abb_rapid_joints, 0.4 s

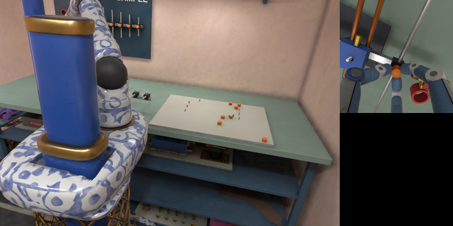R joints -40 46 14 74 -9 63 -26, 429 420 105, -4 0 -100, 18 98 -1, 16, tips 0 -17 145, 14 8 145, -13 8 144. Torso joints 533. Base. Camera -658 -369 500, 89 20 -41, 24 -97 6
MoveAbsJ [-39.9,46.3,13.6,73.6,-9.1,62.8,-25.7], vmax, fine, tool0;
g_MoveTo 16.3;
Set_thumb [0.0,-16.9,144.5];
Set_index [13.9,8.2,144.8];
Set_middle [-12.9,8.4,144.5];
Set_torso [532.5];
Set_base [0.0,0.0,0.0];

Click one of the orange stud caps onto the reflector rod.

MoveAbsJ [-39.4,44.3,13.9,73.6,-8.8,64.8,-26.0], vmax, fine, tool0;
g_MoveTo 40.8;
Set_thumb [0.0,-28.4,146.5];
Set_index [25.5,14.6,145.5];
Set_middle [-25.1,14.1,146.4];
Set_base [0.0,0.1,0.0];
